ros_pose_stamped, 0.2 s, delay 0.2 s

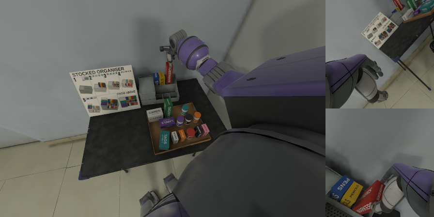R 593 -460 984, 0 0 -100, 90 -45 0, 34, tips 15 13 124, 15 79 125, 6 45 63, -10 42 56. L 176 455 881, 27 3 -96, -81 54 -21, 40, tips 15 -19 124, 24 -74 125, 6 -75 125, -10 -40 66. Base. Head -35 55. Camera 72 -41 1417, 47 -33 -82, -57 -82 0
right_pose: {position: {x: 0.5929, y: -0.4600, z: 0.9838}, orientation: {x: 0.850, y: 0.526, z: -0.001, w: 0.001}}
right_gripper: {position: 0.0337}
right_thumb: {thumb_x: 0.0151, thumb_y: 0.0133, thumb_z: 0.1241}
right_index: {index_x: 0.0147, index_y: 0.0793, index_z: 0.1253}
right_middle: {middle_x: 0.0063, middle_y: 0.0446, middle_z: 0.0631}
right_ring: {ring_x: -0.0103, ring_y: 0.0423, ring_z: 0.0561}
left_pose: {position: {x: 0.1764, y: 0.4554, z: 0.8812}, orientation: {x: -0.476, y: 0.869, z: -0.051, w: 0.127}}
left_gripper: {position: 0.0402}
left_thumb: {thumb_x: 0.0153, thumb_y: -0.0194, thumb_z: 0.1240}
left_index: {index_x: 0.0239, index_y: -0.0744, index_z: 0.1250}
left_middle: {middle_x: 0.0062, middle_y: -0.0749, middle_z: 0.1250}
left_ring: {ring_x: -0.0100, ring_y: -0.0401, ring_z: 0.0661}
base: {forward: 0.0000, left: 0.0000, turn_left: 0.000}
head: {pan: -0.610, tilt: 0.961}

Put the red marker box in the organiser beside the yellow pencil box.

right_pose: {position: {x: 0.5951, y: -0.4601, z: 0.9799}, orientation: {x: 0.848, y: 0.530, z: 0.004, w: 0.004}}
right_gripper: {position: 0.0185}
right_thumb: {thumb_x: 0.0154, thumb_y: 0.0222, thumb_z: 0.1232}
right_index: {index_x: 0.0161, index_y: 0.0708, index_z: 0.1244}
right_middle: {middle_x: 0.0063, middle_y: 0.0446, middle_z: 0.0630}
right_ring: {ring_x: -0.0102, ring_y: 0.0423, ring_z: 0.0561}
left_pose: {position: {x: 0.1761, y: 0.4554, z: 0.8811}, orientation: {x: -0.476, y: 0.869, z: -0.051, w: 0.127}}
left_gripper: {position: 0.0401}
left_thumb: {thumb_x: 0.0152, thumb_y: -0.0195, thumb_z: 0.1240}
left_index: {index_x: 0.0239, index_y: -0.0743, index_z: 0.1249}
left_middle: {middle_x: 0.0062, middle_y: -0.0752, middle_z: 0.1250}
left_ring: {ring_x: -0.0100, ring_y: -0.0400, ring_z: 0.0662}
base: {forward: -0.0002, left: 0.0000, turn_left: 0.000}
